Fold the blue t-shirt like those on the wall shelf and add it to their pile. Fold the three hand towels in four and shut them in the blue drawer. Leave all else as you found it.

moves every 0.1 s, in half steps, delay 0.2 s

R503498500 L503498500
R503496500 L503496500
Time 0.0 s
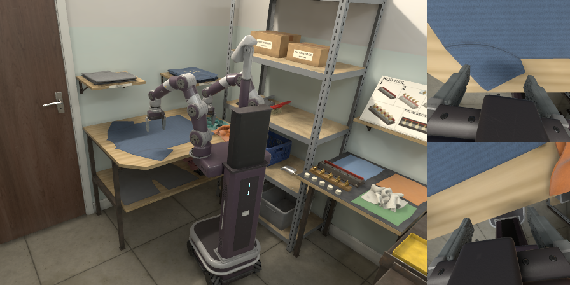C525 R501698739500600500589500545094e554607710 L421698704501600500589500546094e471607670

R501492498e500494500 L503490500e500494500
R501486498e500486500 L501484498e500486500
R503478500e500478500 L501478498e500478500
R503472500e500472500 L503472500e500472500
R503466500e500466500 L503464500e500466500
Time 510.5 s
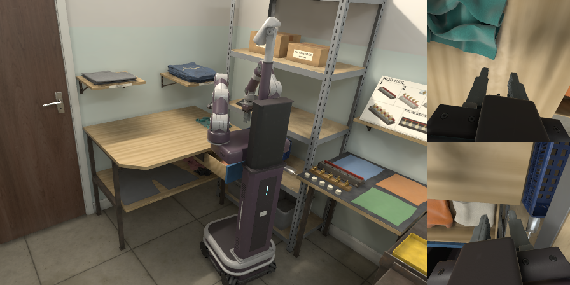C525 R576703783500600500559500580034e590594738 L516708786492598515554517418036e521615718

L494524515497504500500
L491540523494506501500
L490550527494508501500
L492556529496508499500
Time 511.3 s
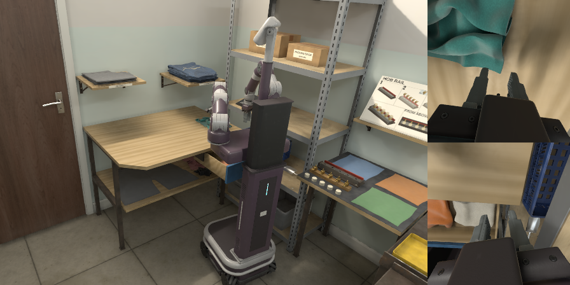C525 R576704783500600500559500580034e590594738 L514724794493599508548511413036e519635728

L498504499
hold
L500498497500500500500
hold
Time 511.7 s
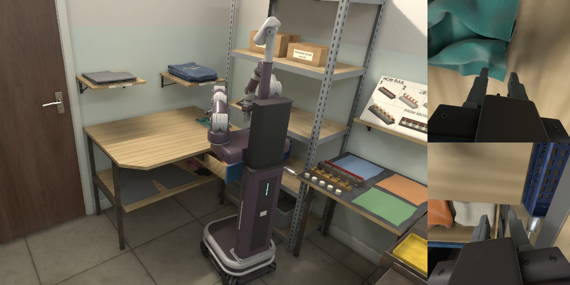C525 R576704783500600500559500580034e590594738 L513727796493599508547511412036e519637729

hold
L500508497501500498500
L498520496
L497526493501500498500
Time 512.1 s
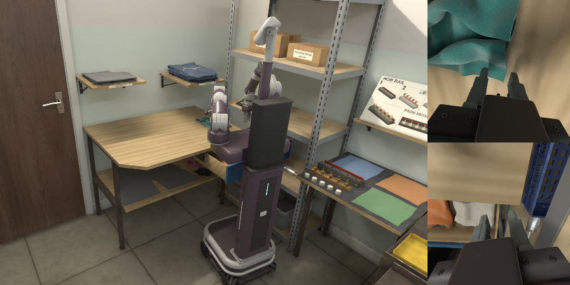C525 R576704783500600500559500580034e590594738 L514727796494599508547510412036e519637729

L499524494501500498495
L500516497501500498500
L497508500503500500495
L496502502
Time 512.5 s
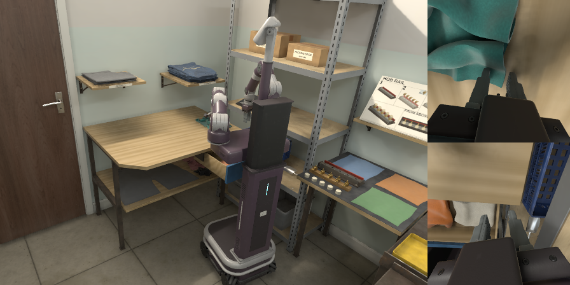C525 R576704783500600500559500580034e590594738 L513733795495599509547510412031e518640730

L497500500504500501494
L496500502506500502500
L498500503505500503495
L498500503505500503500
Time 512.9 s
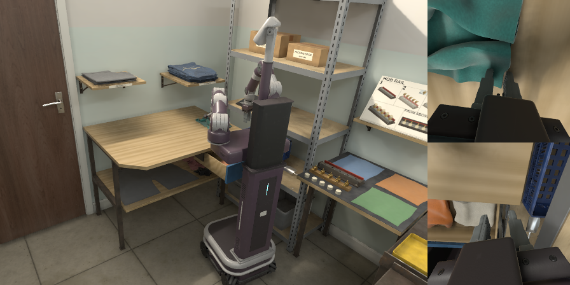C525 R576703783500600500559500580034e590594738 L513733796494599512547513413020e518639729

L498500503508500503494
L496500502509500504500
L495500504509500504496
L495500504
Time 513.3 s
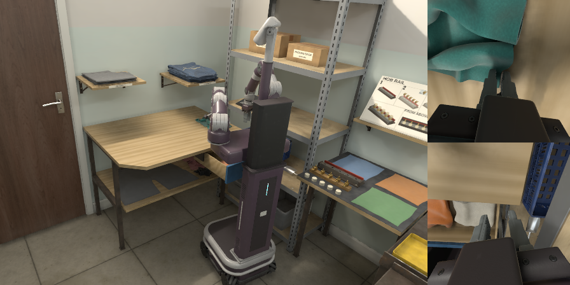C525 R576703783500600500559500580034e590594739 L512733797491598517547519414011e519638729

L496500502503500502500
L496500502
L497498500502500501500
hold
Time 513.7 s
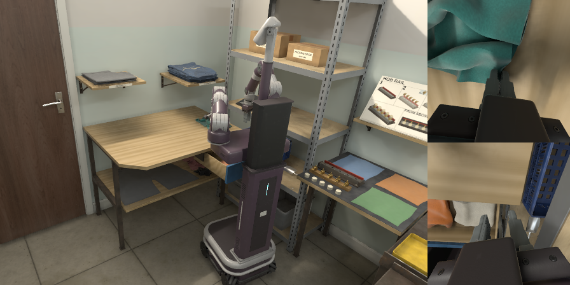C525 R576704783500600500559500580034e590594739 L512733798490598520546522414006e519638728

L498498499
hold
hold
L500498497500500500495
hold
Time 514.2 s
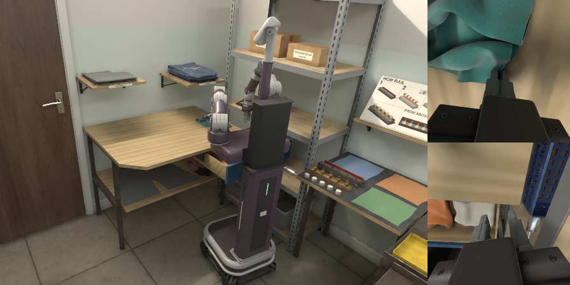C525 R576704783500600500559500580034e590594738 L512732798490597520546523414005e519637728

L500500497
hold
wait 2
L496490492497500500500
R498498499500498500500 L492478484494500501500
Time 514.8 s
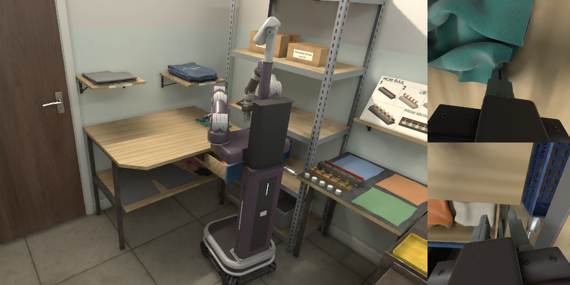C525 R576704783500600500559500580034e590594738 L512732798489597520546523414003e519637728

R496498499500494500500 L487464476493500500500
R493498503502490501500 L485460470491500499500
R487500508502482501500 L481462462491498499500
R481502513503474500500 L474470457494498498500
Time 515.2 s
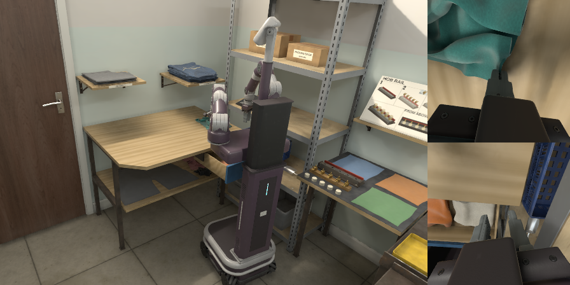C525 R575704783500600500556500583034e589594739 L509726794490598515547519414003e518632726

R476504517504468501500 L471476455495498497500
R473504517503464502500 L470480452495498497500
R474504519503462502500 L472480450495498497500
R474502519503462502500 L472480450495498497500
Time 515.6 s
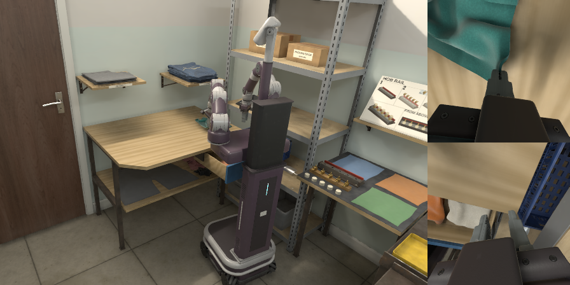C525 R570705788499600502533499594034e587596741 L503721784492599512548514414002e514623722

R474504519504464501500 L472480450
R473504517504464501500 L469482451496498499500
R470506518504462501500 L468486448494496498500
R466508520506462502500 L468490445495496497500
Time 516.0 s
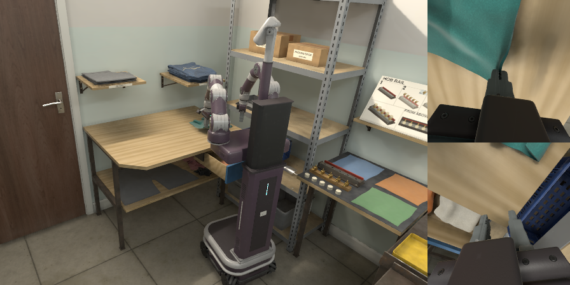C525 R565706791498600503510497599034e584599744 L498717775493599510550512414002e511615716

R464510519506464502500 L467494442497498498500
R464510519504464501500 L466496441497498498500
R464512519504464501500 L465498438497496498500
R462512519504464501500 L465500438495496497500
